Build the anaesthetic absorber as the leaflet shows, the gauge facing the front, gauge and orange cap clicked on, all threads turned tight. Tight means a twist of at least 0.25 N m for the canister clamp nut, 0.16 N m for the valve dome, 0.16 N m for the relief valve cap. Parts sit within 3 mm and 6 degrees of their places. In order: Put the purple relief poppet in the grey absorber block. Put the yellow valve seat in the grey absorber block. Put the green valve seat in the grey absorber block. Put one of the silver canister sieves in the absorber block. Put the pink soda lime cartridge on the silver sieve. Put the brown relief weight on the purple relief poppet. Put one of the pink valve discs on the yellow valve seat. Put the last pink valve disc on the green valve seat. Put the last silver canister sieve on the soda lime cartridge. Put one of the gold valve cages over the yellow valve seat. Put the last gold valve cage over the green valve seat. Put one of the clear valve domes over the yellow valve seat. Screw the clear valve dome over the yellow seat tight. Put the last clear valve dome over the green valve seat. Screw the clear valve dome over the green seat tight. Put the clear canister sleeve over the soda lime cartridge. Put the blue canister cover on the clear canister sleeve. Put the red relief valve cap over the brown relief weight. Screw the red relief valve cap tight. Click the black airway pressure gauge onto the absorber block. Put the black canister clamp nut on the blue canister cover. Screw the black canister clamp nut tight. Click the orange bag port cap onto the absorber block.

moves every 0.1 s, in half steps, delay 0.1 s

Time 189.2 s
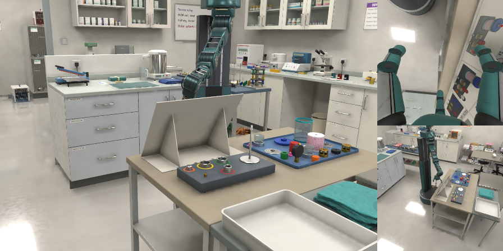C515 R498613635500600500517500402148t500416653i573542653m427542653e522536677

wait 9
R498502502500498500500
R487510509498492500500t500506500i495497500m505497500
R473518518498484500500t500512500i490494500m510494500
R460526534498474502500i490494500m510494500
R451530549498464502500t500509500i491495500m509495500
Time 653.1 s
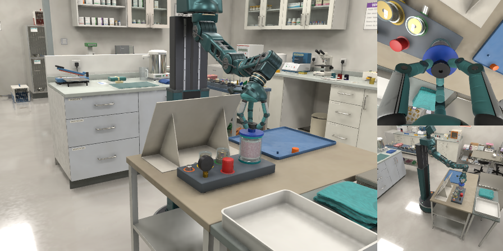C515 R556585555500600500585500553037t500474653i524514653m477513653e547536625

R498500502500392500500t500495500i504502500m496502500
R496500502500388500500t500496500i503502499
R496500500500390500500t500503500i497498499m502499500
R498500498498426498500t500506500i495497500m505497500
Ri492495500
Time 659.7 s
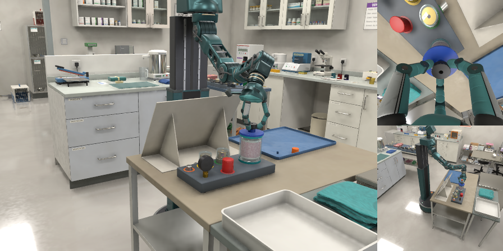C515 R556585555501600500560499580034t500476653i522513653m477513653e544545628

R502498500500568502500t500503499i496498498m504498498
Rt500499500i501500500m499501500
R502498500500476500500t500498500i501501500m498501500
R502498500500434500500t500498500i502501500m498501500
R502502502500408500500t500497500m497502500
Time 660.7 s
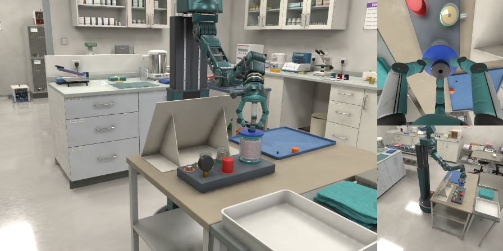C515 R556585555500600500512500599046t500469652i527516653m473516653e539551631

R500500500500506498500t500502500i497498499m502499499
R500502502500562498500t500503498i494496497m506497497
R500502500500598500500t500504497i491495495m510494495
R500500498500612502500t500505498i493496497m508495497
R500498496500612502500t500505498i493496497m508495497
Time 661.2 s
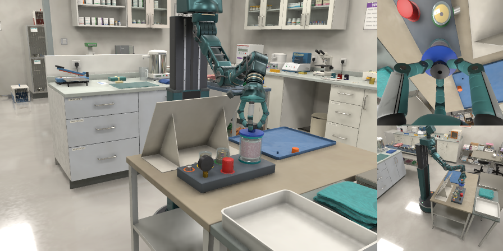C515 R556586555501600501540499592034t500475651i521512651m477513652e541549631

R500498496500608502500t500506498i492495497m509495497
R498498496500592502500t500504499i494497498m506496498
R498498496498554502500t500501500i499499500m501499500
R498498496500508502500t500499500i501500500m499500500
R498498498500458500500t500498500m498501500
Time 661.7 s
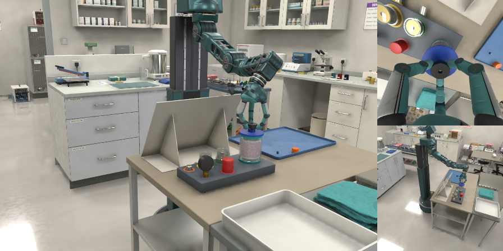C515 R556586555500600500591500542035t500475652i522513652m477513652e547533623

R498500498500422500500t500497500i501500499m498501500
R498500500500400500500
R498500500500392500500
R498500502500388500500
R500500502500390500500t500500501i500500501m501500501
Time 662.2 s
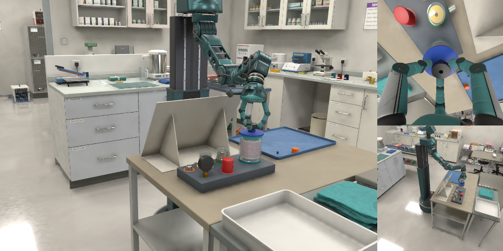C515 R556585555500600500535500594040t500472652i524514652m475514652e542547630

R500500500500424500500t500503501i498499501m499500500
R500500498500472500500t500504501
R500502500500532498500t500505500i496498500
R502502502500580500500t500506500i496498500
R502500502500606500500t500502500i499500500
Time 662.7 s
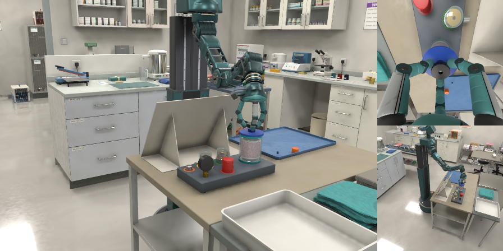C515 R556586555500600500509500600036t500476653i522513653m474515652e538551631

R504498500500612500500t500504498i495497498m505497499
R502500500500612502500t500507496i490494495m509495497
R502500500500606502500t500509496i487493494m511493496
R502498500500578502500
R502496500500538502500m508496497
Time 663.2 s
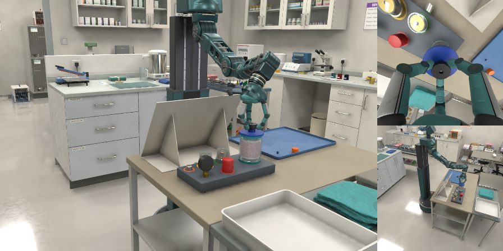C515 R556586555500600500587500549033t500477652i522513652m478513651e546538625

Ri488493495
hold
Ri489493495m507496497
Rt500504499i495497498m503498499
Rt500499500i500500501m500500501
R502498500500476500500i501500500m499501500
R502498500500438500500t500498500i501501500m498501500
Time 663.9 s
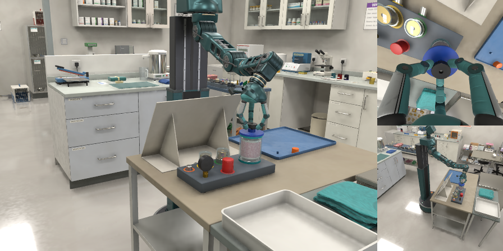C515 R556586555500600500591500541034t500476653i523513653m477513652e548532623

R500502502500412500500t500498500i501501499
R496502502500400500500t500497499i502501499m497502499
R496500500500392500500t500497499i502501499m498501500
R498500500500388500500m499500500
R498500500500400500500t500504500i496498500m502499501
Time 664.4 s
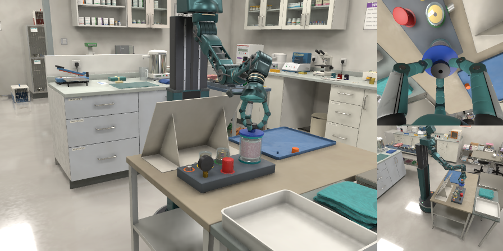C515 R556586555500600500546500589040t500472652i525515653m475514651e542548630

R498500500500442500500t500504500i492495500m507496501
R500500500500494498500m508496501
R500502500500554498500t500504500i496497500m499500500
R500502500500594500500i501500499
R502504500500610502500t500499500i497498499m504497498
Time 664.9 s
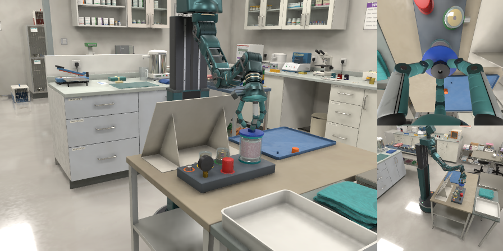C515 R556585555501600500507500600035t500475652i522513653m477513654e539551631

R502502500500612502500t500502499i492496497m511494497
R504500500500608500500t500505497i487493495m515492495
R500498498500598502500t500506498i489494496m511494496
R498498498500562502500t500502499i497498499m502499499
R496498498500520502500t500499500i502501500m497501500
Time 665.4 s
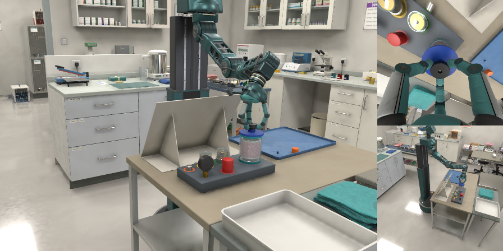C515 R556586555501600500586499551033t500475652i522513653m478512652e547536625

R498498498500468500500i502501500m497502500
R498500498500428500500t500498500i502501500m497502500
R498500500500404500500t500497500i502501499m497502500
R498500500500394500500t500496500i503502499m497502500
R498500502500388500500m499501500
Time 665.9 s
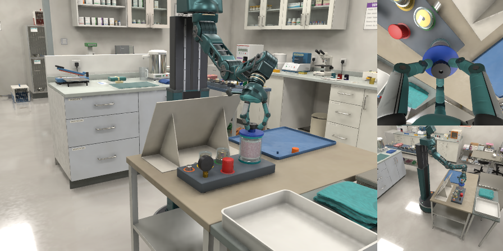C515 R556586555500600500564500577040t500473652i525514653m475515653e544544628

R498500500500388500500t500500501i499500500m501500500
R500500500498416500500t500506500i493496500m506496500
R500500500498462500500t500505500i495497500m504498500
R500500500500520500500t500504498i495497498m506496498
R500502500502572500500t500506497i492495496m510494495
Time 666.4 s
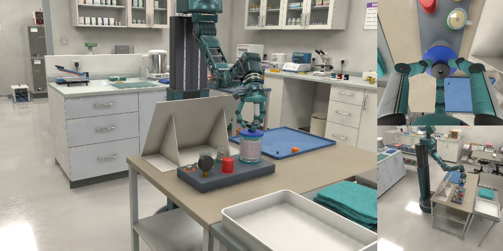C515 R556585555500600499491501600036t500474653i523513653m476514653e537552632

R502502500502602500500t500504499i495497498m507496497
R502500500500612500500t500503500i497498499
R502498500500612502500t500503499i495497498
R502500498500606502500t500504498i494496497m507496497
R502500498500584502500t500502499i496498499m504497499
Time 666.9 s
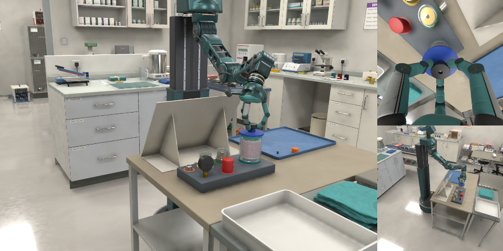C515 R556586555501600500561499579034t500476652i522513652m477513652e545543627

R502498498498546502500t500500501i499500500m501500500
R502498498500498500500t500499500i501500500m499501500
R502500498500448500500t500498500i501501500m498501500
R502502500500416500500t500498500i502501500m498501500
R500500502500398500500t500497500m497502500
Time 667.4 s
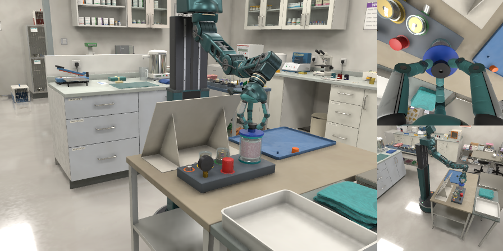C515 R556586555500600500583500556037t500474652i524514652m477513652e547537625

R498500500500390500500t500498500i502501500m498501500
R496500500500388500500
R496500500500396500500t500502500i498499500m502499500
R498500498500434500500t500504500i496498500m504498500
R500500500500482500500
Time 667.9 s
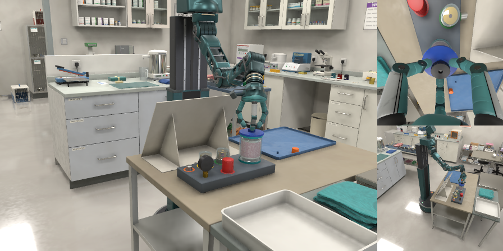C515 R556586555500600500502500600042t500472652i526515652m474515652e538551631

R500500502500542500500t500504500i496498500m499500500
R500502502500588500500t500504501i501500500
R500502500500610500500t500501500i498499499m503498499
R500500500500612500500t500505498i494497498m508496498
R502498500500608500500t500507497i489494496m512493496
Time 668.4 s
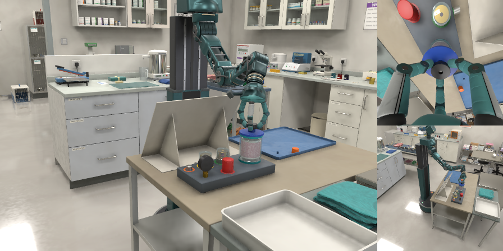C515 R556586555500600500542500591037t500476653i523513652m475514652e542548630

R504498500500602502500t500506497i490494496m510494496
R502498500500570502500t500502500i496498499m503498499
Rt500499500i501500500m498501500
R502498498500476500500t500498500i502501500m498501500
R502498498500434500500t500497500i502501500m497502500
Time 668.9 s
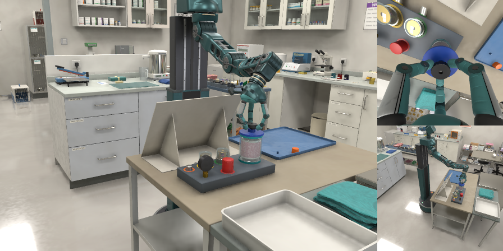C515 R556586555500600500591500542035t500476653i524514653m477514652e547533624

R502500500500408500500t500497500i502501499m497502500
R500500500500396500500t500497500i503502500m496502500
R498500502500390500500t500496500i501501500m499501500
R498500502500388500500
R496500500500408500500t500505500i495497500m505497500
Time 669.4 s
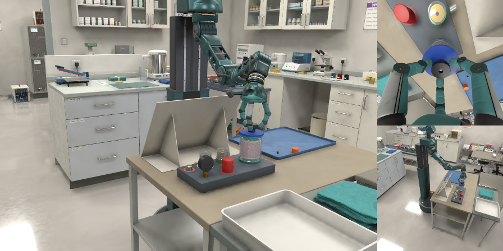C515 R556586555500600500532500595044t500471653i527516652m473516652e541549630

R496500498500452500500t500505500i491495500m509495500
R498500500500506500500t500505500i496497500m509495500
R500502500500562500500t500505500i495497500m499500500
R500502500500600500500t500503499i497498498m504498498
R502500500500612500500t500506497i493496496m507496496
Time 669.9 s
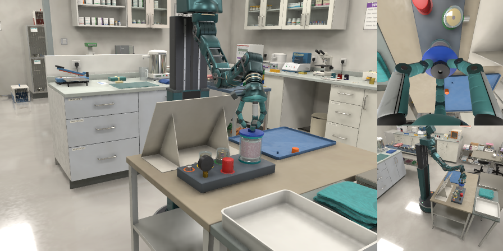C515 R556586555500600500510500599035t500474653i522513653m477513654e539551631

R502500500500612500500t500508496i488493494m513492494
R502500498500608502500
R504498498500592502500t500505498i492496497m508496497
R504496498500552502500t500501500i498499500m501499500
R502498498500506500500t500499500i501500500m499501500
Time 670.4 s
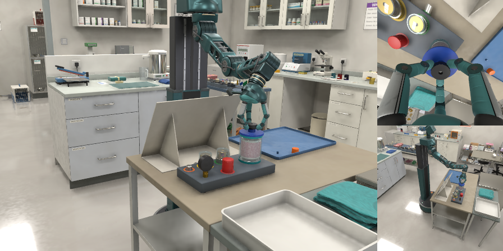C515 R556586555500600500588500548033t500477652i521512652m477513652e547535624

R502498498500458500500t500498500i501501500m498501500
R502500498500422500500t500497500i501501500m498501500
R502500500500402500500t500497500i502501499m497502500
R500500502500392500500t500497500i503502499
R498500500500388500500
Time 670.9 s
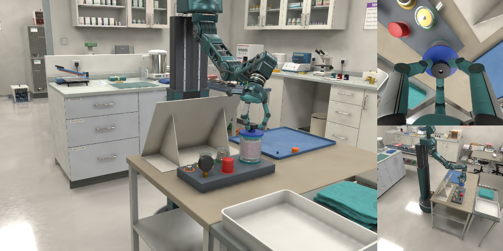C515 R556586555500600501561500579039t500473652i524514653m475514652e544544628

R496500498500390500500t500501500i499500500m501499500
R496500498498426498500t500504500i493496500m507496500
Ri491495500m509495500
R500500502500530500500t500504500i496498500m499500500
R500502502502580500500t500504500i501501500m499501499
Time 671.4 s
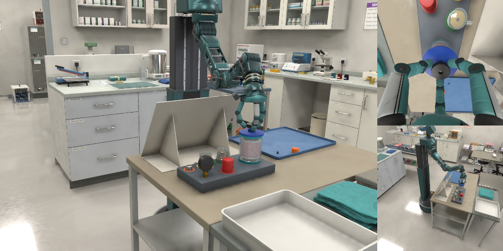C515 R556586555500600500491500600037t500474652i523513653m475514653e537552631

R500502500502608500500t500501500i498499499m504497498
R502502500500614502500t500505498i493496497m509495497
R502500500500610502500t500507497i488493496m513492496
R502498500500604502500t500508497i487492495m513492495
R502498500500578502500
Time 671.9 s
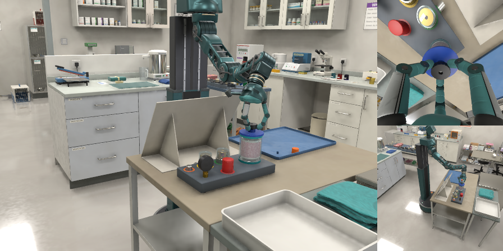C515 R556586555501600500571499570033t500477652i522513652m477513652e545542627

R502498498498536502500
hold
R502498498500502500500
R502498498
hold
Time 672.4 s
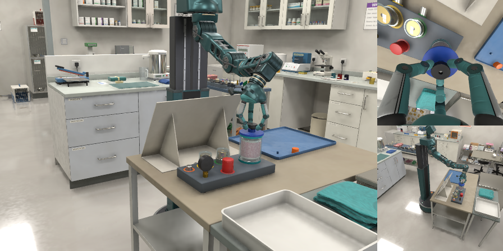C515 R556586555500600500591500541033t500477652i522513653m478513652e547533623

Rt500506497i488493495
Rt500503499i494497498m506497498
Rt500499500i500500501m500500501
R502498498500476500500i501501500m499501500
R502498498500438500500t500498500i501501500m499501500
R502502500500412500500t500498500i501501499m498501499
